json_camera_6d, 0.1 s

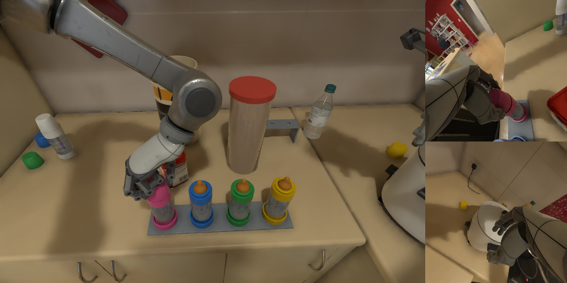R 431 -7 400, 0 74 67, 100 -6 7, 49, tips 13 18 134, 26 84 135, 7 84 135, -11 44 71. L -129 99 464, 0 74 67, 86 -34 37, 41, tips 14 -21 134, 26 -78 135, 7 -78 135, -11 -47 60. Base. Head 10 42. Camera 547, 0 -74 -67
{"right": {"position": [0.431, -0.007, 0.400], "rotation": [-0.096, -0.669, 0.737, 0.995, -0.063, 0.072], "gripper": 0.049, "thumb": [0.013, 0.018, 0.134], "index": [0.026, 0.084, 0.135], "middle": [0.007, 0.084, 0.135], "ring": [-0.011, 0.044, 0.071]}, "left": {"position": [-0.129, 0.099, 0.464], "rotation": [-0.503, -0.583, 0.638, 0.864, -0.338, 0.372], "gripper": 0.041, "thumb": [0.014, -0.021, 0.134], "index": [0.026, -0.078, 0.135], "middle": [0.007, -0.078, 0.135], "ring": [-0.011, -0.047, 0.060]}, "base": [0.000, 0.000, 0.000], "head": [0.166, 0.734]}

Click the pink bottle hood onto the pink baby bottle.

{"right": {"position": [0.431, -0.007, 0.400], "rotation": [-0.096, -0.669, 0.737, 0.995, -0.063, 0.073], "gripper": 0.049, "thumb": [0.013, 0.018, 0.134], "index": [0.026, 0.084, 0.135], "middle": [0.007, 0.084, 0.135], "ring": [-0.011, 0.044, 0.071]}, "left": {"position": [-0.130, 0.104, 0.470], "rotation": [-0.503, -0.580, 0.641, 0.864, -0.336, 0.374], "gripper": 0.026, "thumb": [0.017, -0.050, 0.127], "index": [0.023, -0.063, 0.132], "middle": [0.006, -0.063, 0.131], "ring": [-0.011, -0.046, 0.061]}, "base": [0.000, 0.000, 0.000], "head": [0.166, 0.734]}
